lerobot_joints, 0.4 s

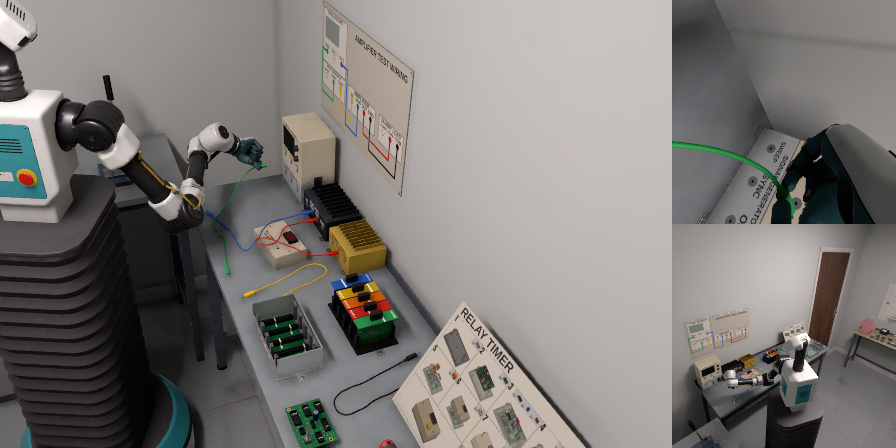R joints 6 27 98 -10 -68 -25, 464 -505 120, -1 -78 -63, 97 15 -20, 2, tips 18 35 106, 18 58 108, 7 45 63, -10 43 56, -22 42 51. Torso joints 451. Base. Camera -1359 -787 1207, 81 2 -58, 4 -100 3
{"j1.pos": 6.5, "j2.pos": 27.0, "j3.pos": 98.2, "j4.pos": -10.1, "j5.pos": -67.9, "j6.pos": -24.6, "grip.pos": 2, "thumb_x.pos": 17.8, "thumb_y.pos": 34.9, "thumb_z.pos": 106.4, "index_x.pos": 18.3, "index_y.pos": 57.9, "index_z.pos": 107.8, "middle_x.pos": 6.6, "middle_y.pos": 45.3, "middle_z.pos": 62.9, "ring_x.pos": -9.7, "ring_y.pos": 43.0, "ring_z.pos": 56.4, "little_x.pos": -22.0, "little_y.pos": 41.9, "little_z.pos": 51.0, "t1.pos": 451.3, "forward.pos": 0.0, "left.pos": 0.0, "turn_left.pos": 0.0}

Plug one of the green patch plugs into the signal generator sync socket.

{"j1.pos": 6.1, "j2.pos": 32.6, "j3.pos": 81.9, "j4.pos": 11.2, "j5.pos": -41.2, "j6.pos": -35.5, "grip.pos": 0, "thumb_x.pos": 18.6, "thumb_y.pos": 41.9, "thumb_z.pos": 103.3, "index_x.pos": 19.5, "index_y.pos": 50.9, "index_z.pos": 103.8, "middle_x.pos": 6.6, "middle_y.pos": 45.3, "middle_z.pos": 62.9, "ring_x.pos": -9.8, "ring_y.pos": 43.1, "ring_z.pos": 56.2, "little_x.pos": -21.7, "little_y.pos": 41.9, "little_z.pos": 50.9, "t1.pos": 451.3, "forward.pos": 0.0, "left.pos": 0.0, "turn_left.pos": 0.0}
